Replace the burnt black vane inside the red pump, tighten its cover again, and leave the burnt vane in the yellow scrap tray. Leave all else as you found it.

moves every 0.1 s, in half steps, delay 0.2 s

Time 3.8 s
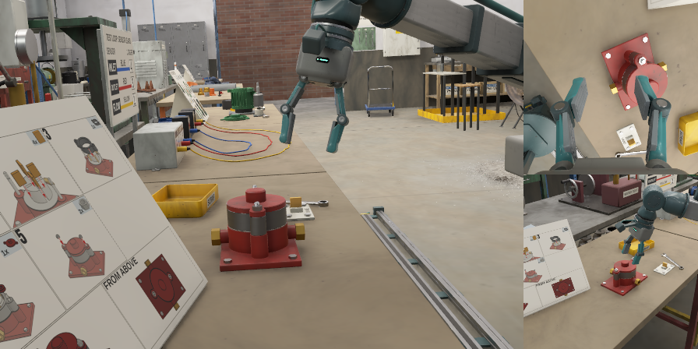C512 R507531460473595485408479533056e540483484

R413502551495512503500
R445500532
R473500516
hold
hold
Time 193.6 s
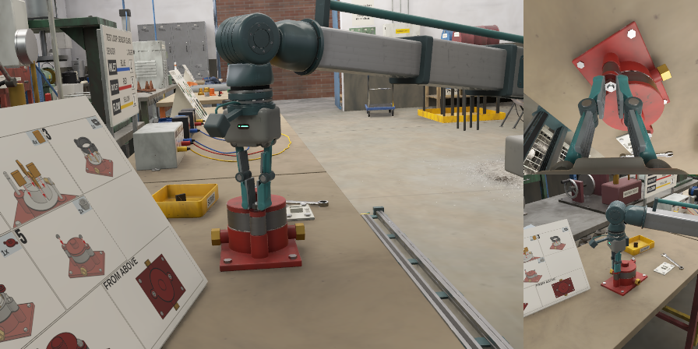C512 R493552461500600500415500552014e514499474

hold
hold
hold
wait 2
R500500500500468500500
R500500500500434500500
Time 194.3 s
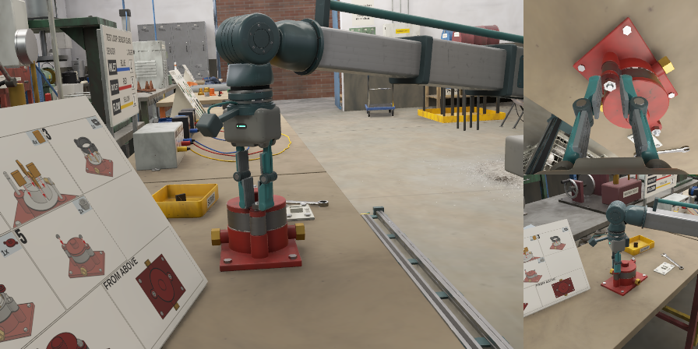C512 R493552461500600500418500558022e514499474

R500500500500396500500
R500500500500372500500
R500500500500358500500
R500500500500352500500
R500500500500352500500
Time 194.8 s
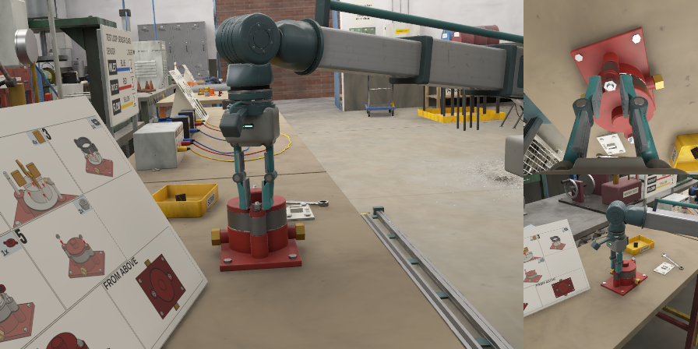C512 R493552461500600500401500516022e514499474

R500500500500350500500
R500500500500350500500
R500500500500350500500
R500500500500350500500
R500500500500350500500
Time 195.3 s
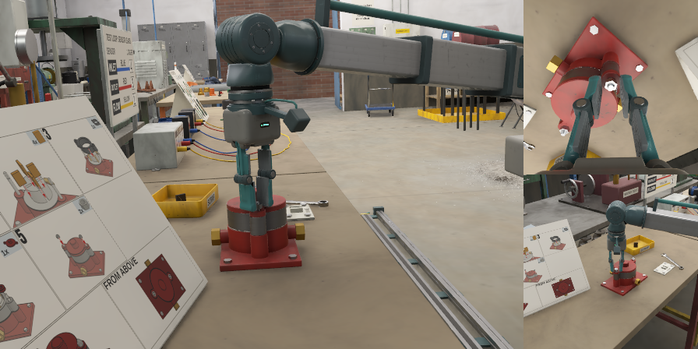C512 R493552461500600500443500418022e514499474

R500500500500350500500
R500500500500350500500
R500500500500350500500
R500500500502350501500
R500500500502350501500
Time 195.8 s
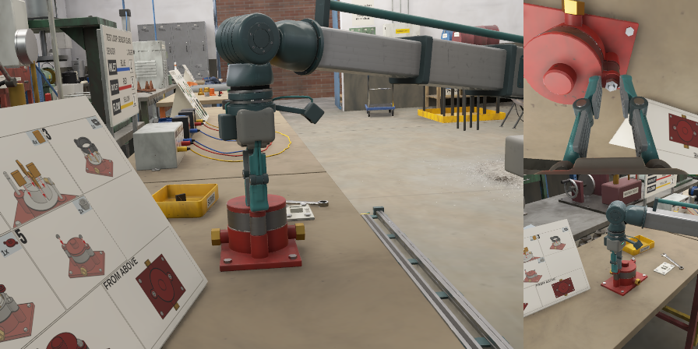C512 R493552461500600500541500409022e514499474

R500500500500350500500
R500500500500350500500
R500500500500350500500
R500500500500350500500
R500500500500350500500
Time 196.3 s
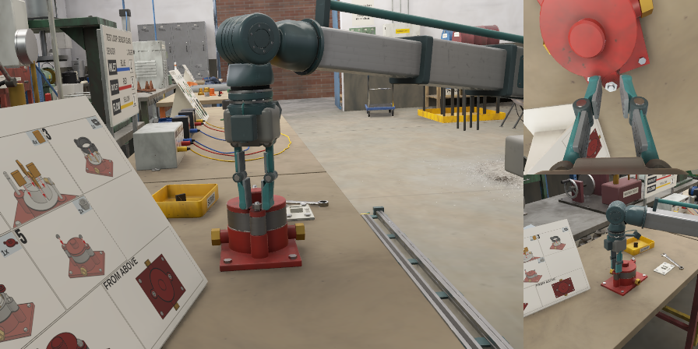C512 R493552461500600500599500489022e514499474

R500500500500350500500
R500500500500352500500
R500500500500364500500
R500500500500380500500
R500500500500408500500
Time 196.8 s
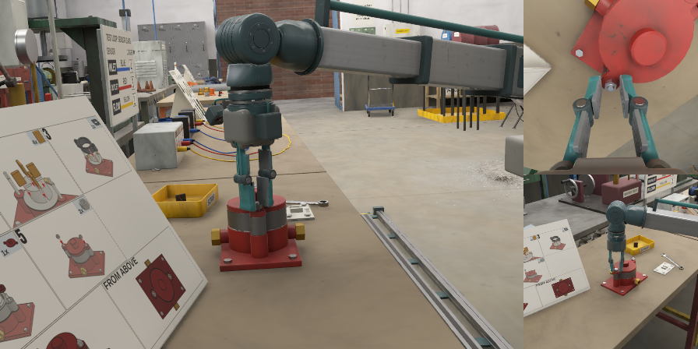C512 R493552461500600500561500579022e514499474

R500500500500434500485
R500500500500460500500
R500500500500478500500
hold
hold
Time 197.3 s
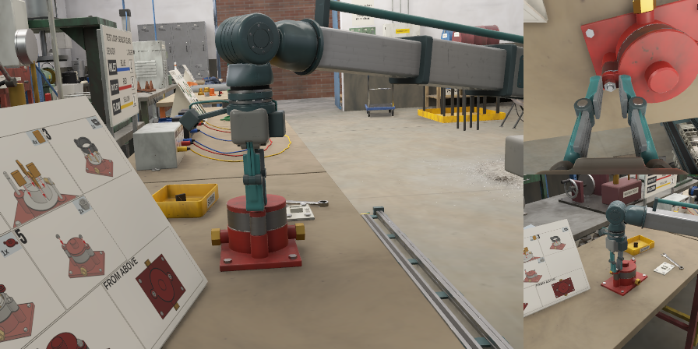C512 R493552461500600500511500599013e514499474

hold
hold
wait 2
R500500500500532500500
R500500500500566500500
R500500500500604500500
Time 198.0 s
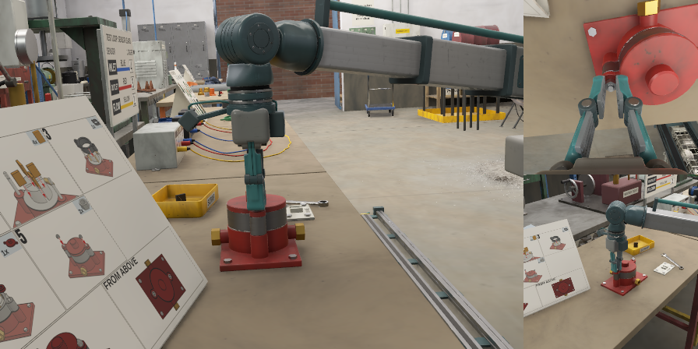C512 R493552461500600500509500600012e514499474

R500500500500628500500
R500500500500642500500
R500500500500646500500
R500500500500648500500
R500500500500650500500
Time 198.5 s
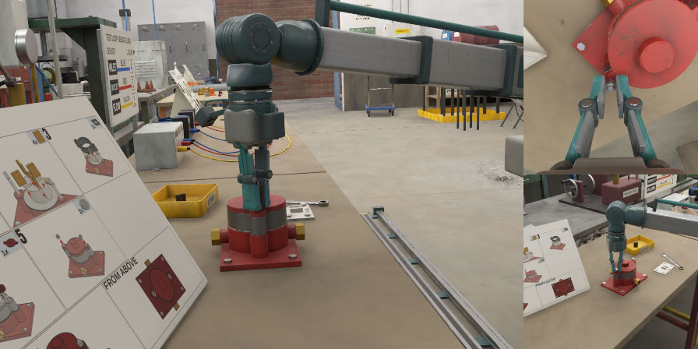C512 R493552461500600500568500573012e514499474

R500500500500650500500
R500500500500650500500
R500500500500650500500
R500500500500650500500
R500500500500650500500
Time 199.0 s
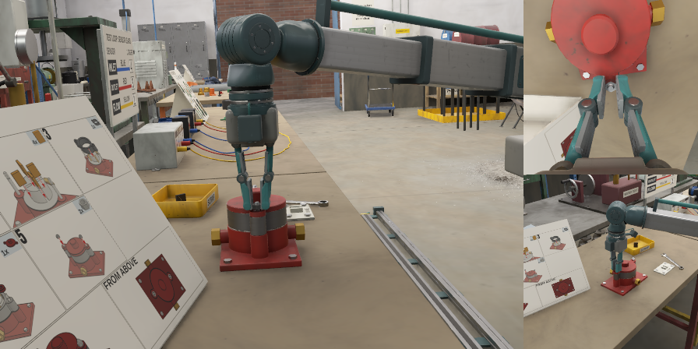C512 R493552461500600500595500470012e514499474

R499500502500650500500
R499500502500650500500
R499500502500650500500
R499500502500650500500
R499500502500650500500
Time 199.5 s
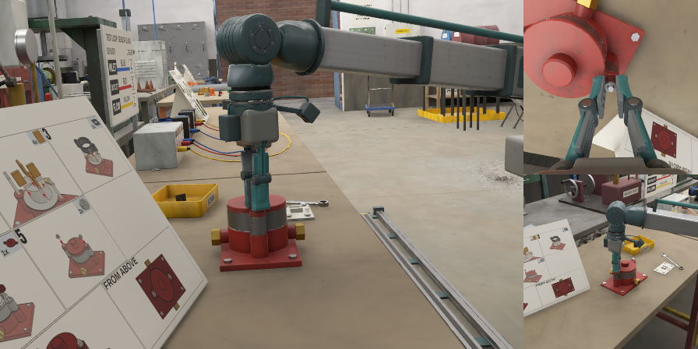C512 R493552461500600500523500403012e514499474

R499500502500650500500
R499500502500650500500
R499500502500650500500
R499500502500650500500
R499500502502650501500
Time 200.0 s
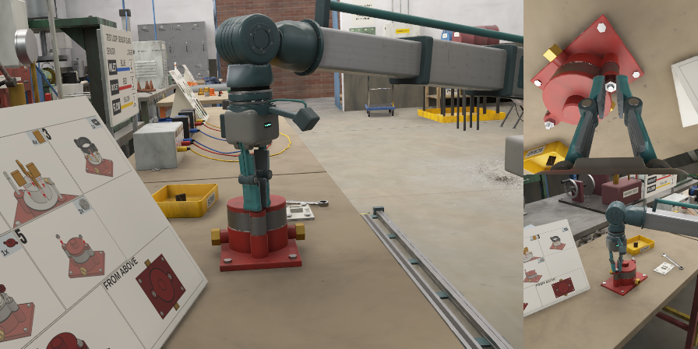C512 R493552461500600500429500430012e514499474

R499500502502648501500
R499500502502636501500
R499500502500620500500
R499500502500592500500
R499500502500568500510
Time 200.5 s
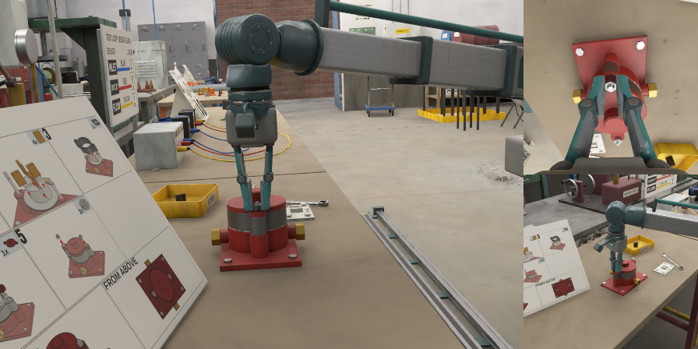C512 R493553461500600500402500522012e514499474

R499500502502540501509
R499500502502522501500
hold
hold
hold
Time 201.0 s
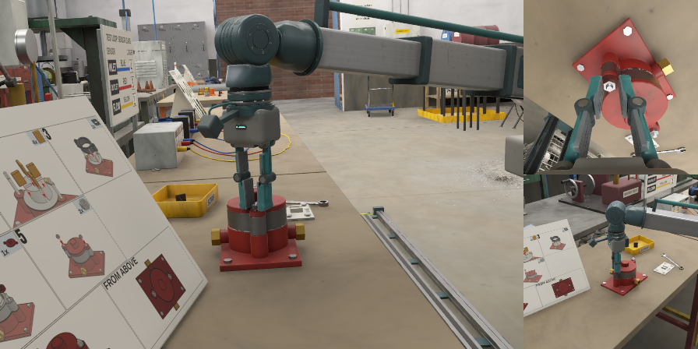C512 R493553461500600500418500557022e514499474

hold
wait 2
R500500500500468500500
R500500500500434500500
R500500500500396500500
R500500500500374500500
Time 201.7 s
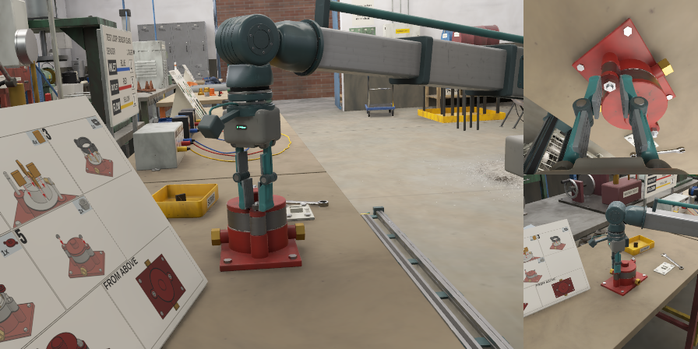C512 R493553461500600501414500551022e514499474

R500500500500360500500
R500500500500354500500
R500500500500350500500
R500500500500350500500
R500500500500350500500
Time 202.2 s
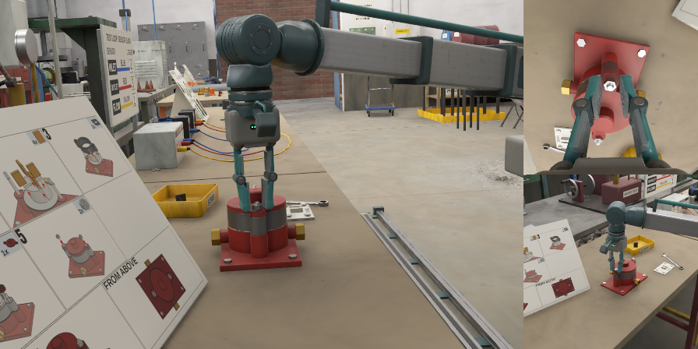C512 R493553461499600500406500466022e514499474

R500500500500350500500
R500500500500350500500
R500500500500350500500
R500500500500350500500
R500500500500350500500
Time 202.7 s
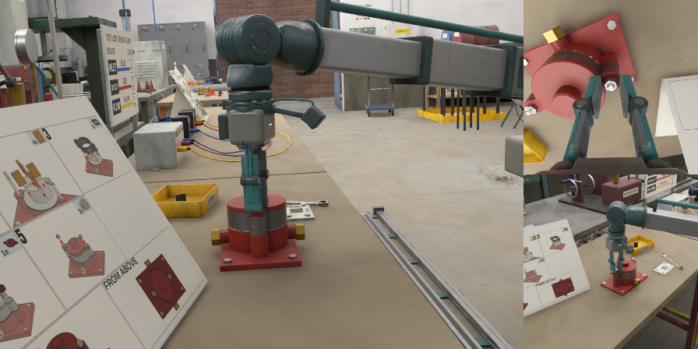C512 R493553461499600500491500400022e514499474

R500500500500350500500
R500500500500350500500
R500500500502350501500
R500500500502350501500
R500500500502350501500
